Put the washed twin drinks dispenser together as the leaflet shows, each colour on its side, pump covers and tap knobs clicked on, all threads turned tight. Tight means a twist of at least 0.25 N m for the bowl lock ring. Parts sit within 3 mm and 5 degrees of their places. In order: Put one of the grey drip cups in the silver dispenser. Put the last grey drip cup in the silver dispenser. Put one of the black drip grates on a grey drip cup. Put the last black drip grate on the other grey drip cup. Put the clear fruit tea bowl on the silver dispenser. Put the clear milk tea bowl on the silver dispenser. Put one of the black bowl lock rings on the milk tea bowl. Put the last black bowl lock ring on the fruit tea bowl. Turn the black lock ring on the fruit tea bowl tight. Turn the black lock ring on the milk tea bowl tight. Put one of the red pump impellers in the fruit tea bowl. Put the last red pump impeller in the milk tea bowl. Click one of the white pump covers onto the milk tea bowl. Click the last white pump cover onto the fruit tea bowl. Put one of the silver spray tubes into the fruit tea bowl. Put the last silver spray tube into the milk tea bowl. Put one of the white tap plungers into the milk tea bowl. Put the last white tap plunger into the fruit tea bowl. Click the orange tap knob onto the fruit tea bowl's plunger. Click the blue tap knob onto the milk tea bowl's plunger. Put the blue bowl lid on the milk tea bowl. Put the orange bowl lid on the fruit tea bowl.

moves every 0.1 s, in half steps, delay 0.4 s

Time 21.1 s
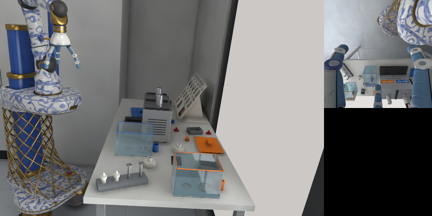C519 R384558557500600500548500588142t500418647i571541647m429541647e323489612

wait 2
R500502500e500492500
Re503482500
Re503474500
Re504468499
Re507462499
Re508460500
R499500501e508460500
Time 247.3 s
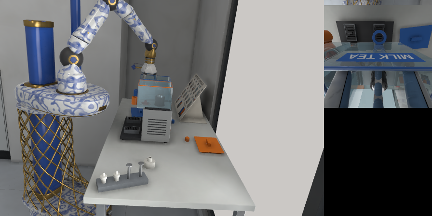C519 R486591621497600499547502588028t500478646i520511646m482511646e432480589

R501442501
R501464501
R500484500
R500494500
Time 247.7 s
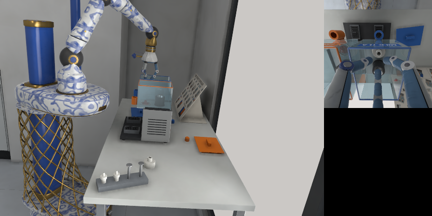C519 R486574621498600499547502588030t500477647i520512646m480511647e425476585

hold
hold
R500498492t500497500i502501500m498502500
R500496480t500492500i507504500m493504500
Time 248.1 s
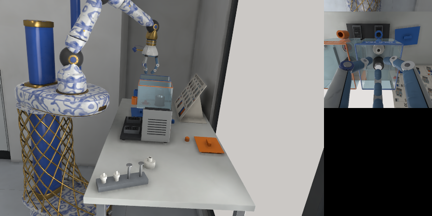C519 R486569621497600499547502588030t500477647i520512646m480511647e423475584

R505492456500498500500t500487500i512506500m488507500
R507488432500496500500t500484500i515508500m485508500
R509488405500496500500t500484500i515508500m485509500
R510488387500494500500i510506500
R511492379500494500500
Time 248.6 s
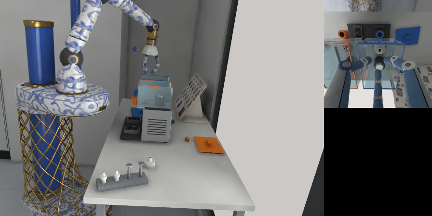C519 R486568618497600499547502588039t500472647i524514646m477514647e422474582

R511496379500494500500
R512498377499494499500
R512502377499494499500
R511508379
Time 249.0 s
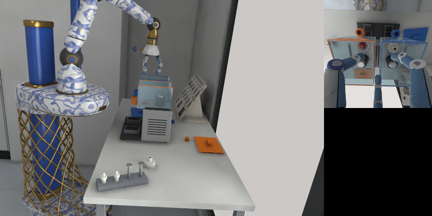C519 R489566597498600500543501590075t500454647i539522647m461523647e418472575

R511518381497496500500
R512538388e533512482
R512556397499500499500e543518481
R510572407e550522477
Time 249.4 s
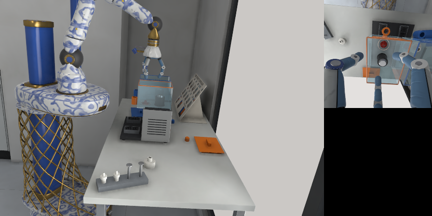C519 R492566570498600500539500592077t500454647i540523647m460524647e418472569

R510584415499504499500
R510592421499506499500
R510596424500506497500
R508598425500506497500
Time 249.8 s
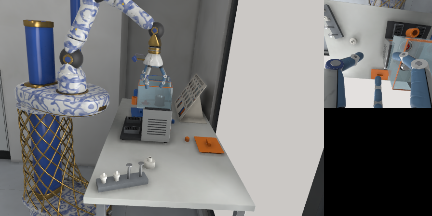C519 R494575546498600500538501592077t500454647i540523647m460524647e428475564

R508600428499506499500
R510598429499506499500
R510596432499506499500
R508588436497506497500
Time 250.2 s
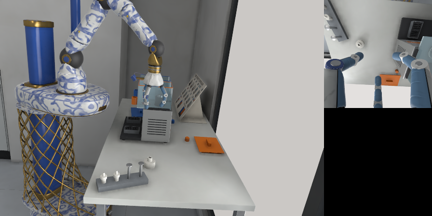C519 R496595529499600501541500591077t500454647i540523647m460524647e441484555

R508576448e535556464
R506556463499504499500
R505538476
R503520486
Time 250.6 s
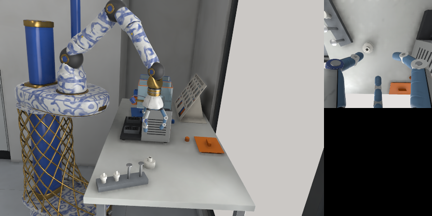C519 R498617513499600501545500589077t500454647i540523647m460524647e452498543

R502510493
hold
hold
hold
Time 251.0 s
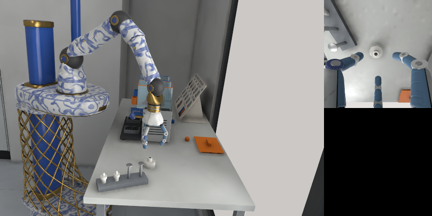C519 R499628506499600500547500588077t500454647i540523647m460524647e456506538

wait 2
R500510500t500506500i495497500m505497500
R500524500t500511500i490494500m510494500
R501546499t500512500i490494500m510494500
R503562500501500499500t500513500i489494500m510494500
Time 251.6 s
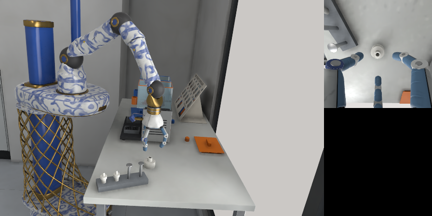C519 R500628505500600500547500588077t500454647i540523647m460524647e456506538

R501560501t500513500i489494500m511494500
R500548500t500513500i489494500m511494500
R497532500499500499500t500513500i489494500m511494500
R500518500t500506500i489494500m511493500
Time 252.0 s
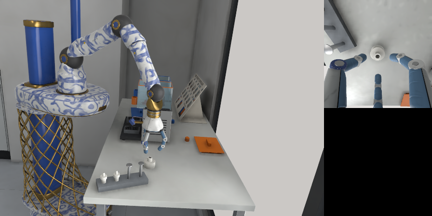C519 R500636505500600500547500588056t500465647i531518647m469518647e459512535

R500506500t500506500i495497500m505497500
R500502500i495497499m505497499
Rt500507497i493496496m507496496
Rt500514492i483490489m517490489
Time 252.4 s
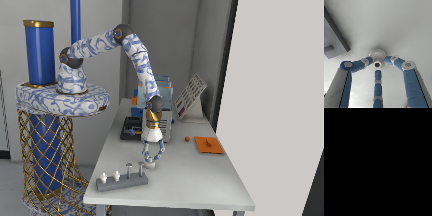C519 R500645505500600500547500588026t500481647i518511647m481511647e461518534

Rt500519489i476486484m524486484
Rt500519489i476486484m524486484
Rt500520489i476485483m524486483
hold
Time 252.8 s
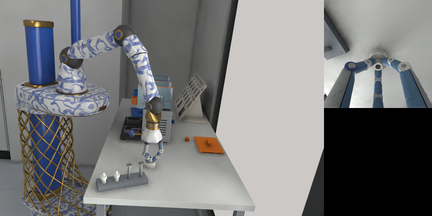C519 R500646505501600500547500588017t500484647i514509647m486509647e461518533

hold
R500496500
R500492500
R500484503
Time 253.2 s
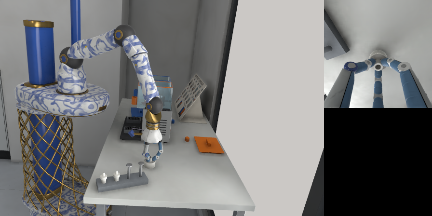C519 R500646505501600500547500588015t500485646i513508646m487508646e461518533

R499470504
R497450511
R495430521e482446531
R494412534e474432545
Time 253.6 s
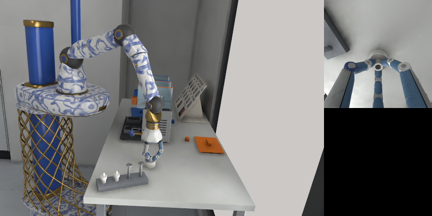C519 R500645505501600500547500588015t500485646i513508646m487508646e461516534

R494402545e465426550
R491396554
R490396559
R489396563
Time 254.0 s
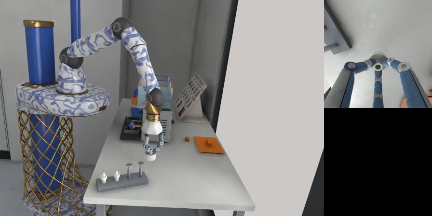C519 R499632508501600500547500588015t500485646i513508646m487508646e456505540

R488396565
R489398566
R489398566500500503500
R487398568
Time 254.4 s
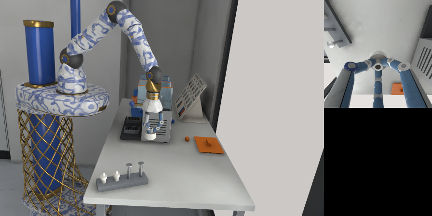C519 R497610520501600500547500588015t500485646i513508646m487508646e446489552

R489398569
R489400572
R487406576
R487418585
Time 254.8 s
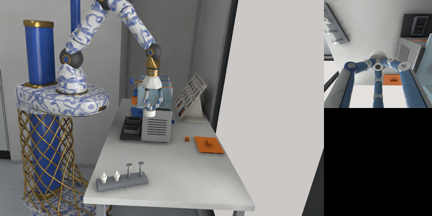C519 R494588535501600499547501588015t500485646i513508646m487508646e431477562

R488430595
R488456603
R488482609500500503500
R490512602
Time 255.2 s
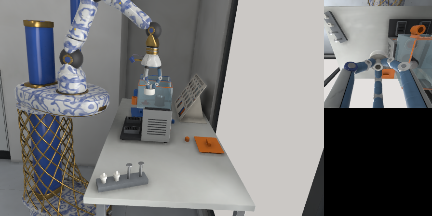C519 R491567551501600499547501588015t500485646i513508646m487508646e417471567

R491536586
R492554558
R494562531t500520488m523486484
R498554513
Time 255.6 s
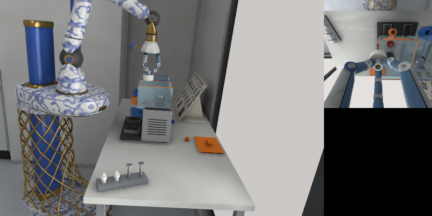C519 R488560573500600498547502588015t500485646i513508646m487508646e412470571

R500540503
R500522500
R500510500
hold
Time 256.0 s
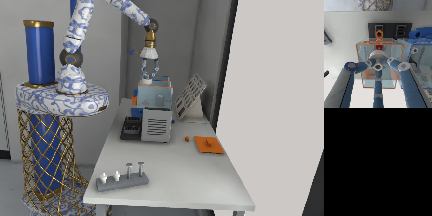C519 R487571584499600498547502588015t500485646i513508646m487508646e417471573

hold
hold
hold
hold
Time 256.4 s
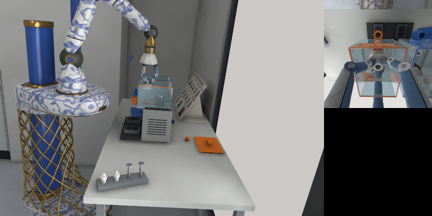C519 R487576584499600499547501588015t500486646i513508646m487508646e419472573

R500506500
R501518499
R501540499e524508513
R500562497500500503500
R499568499
R499564499
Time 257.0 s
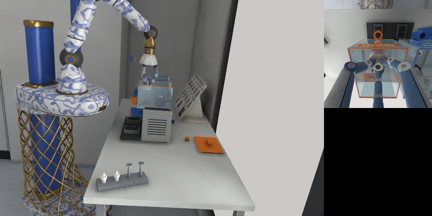C519 R487578584499600499547501588015t500486646i513508646m487508646e420472573

R499544499
R500522500
R500512500
R500510500
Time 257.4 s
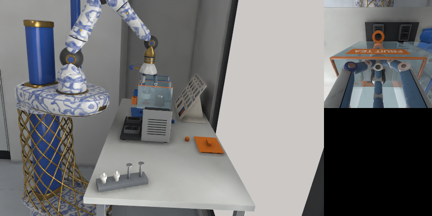C519 R487592584498600499547502588015t500486646i513508646m487508646e428476576

R500508500
R501506499
R501504499
R500504500
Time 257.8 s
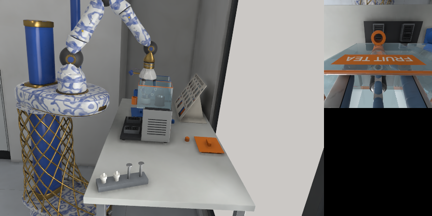C519 R487596584498600499547502588015t500486646i513508646m487508646e431477577

hold
hold
hold
R500504500
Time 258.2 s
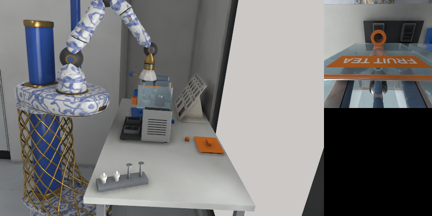C519 R487597584498600499547502588015t500486646i513509646m487508646e431477577

R500508500
R499512499
R499518499m523487485
R499522499
R499526499m524486484
hold
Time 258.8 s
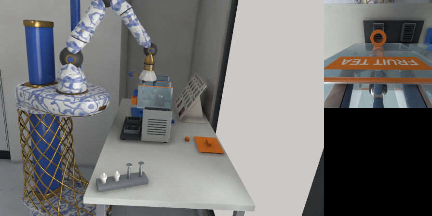C519 R487597584498600499547502588015t500486646i513508646m487508645e432478577

R497526500499500501500
R499520499
R499512499
R499504499
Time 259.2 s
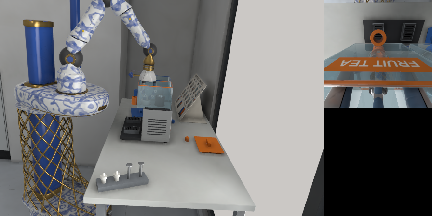C519 R487598584499600499547501588015t500486645i513509645m487509645e432478577

R499498499
R499496499
R499494499
hold
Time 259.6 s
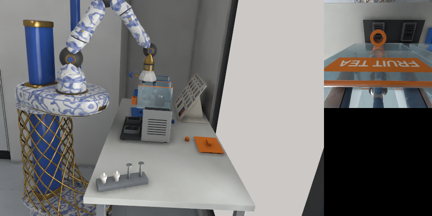C519 R487598584499600499547502588014t500486645i513509645m487509645e432478577

hold
Rt500515492i481488488m519488488
Rt500505498i493496497m507496497
Rt500499500i501500500m499500500
Rt500499500i501500500m499501500
Rt500498499i501500499m499501499
Rt500498499i501500499m499500499
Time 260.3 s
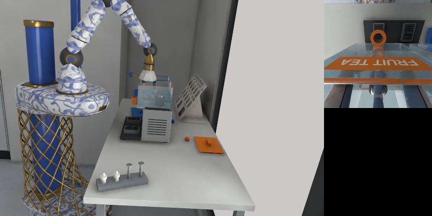C519 R487597584498600499547502588016t500485646i514509646m486509646e431477577

Rt500497500i502501499m498501499
Ri503501500
Ri502501500
R500494500t500498501m498500501
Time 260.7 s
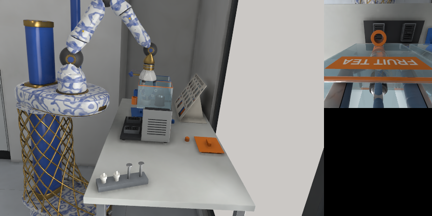C519 R487597584498600499547502588021t500483645i516510646m484511646e431477577

R500482500t500497501i501500501
R500460500t500497501i502500501m498500501
R500440500
R501424501
R501418501t500499500
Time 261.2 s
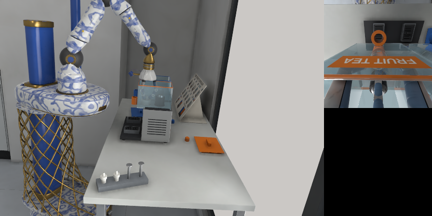C519 R487595584498600499547502588027t500479646i518511646m481511646e430477576

R500420500
R500432500
R500452500
R500474500
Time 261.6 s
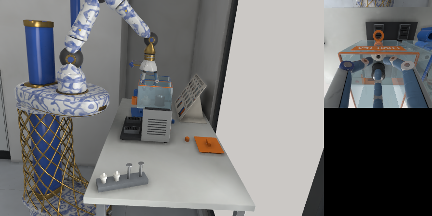C519 R487580584499600499547502588029t500478647i520511647m481511646e421473574

hold
R500498500
R500500500
hold
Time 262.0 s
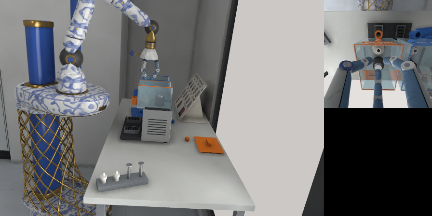C519 R487569584499600498547502588029t500477647i520511647m481511646e416471573

hold
R499498493t500494500i505503500m495503500
R499496482500502500500t500489500i510506500m490506500
R498494458t500484500i514508500m486508500
R496492432500504500500t500484500i515509500m485509500
R495494408500506500500t500489500m489506500
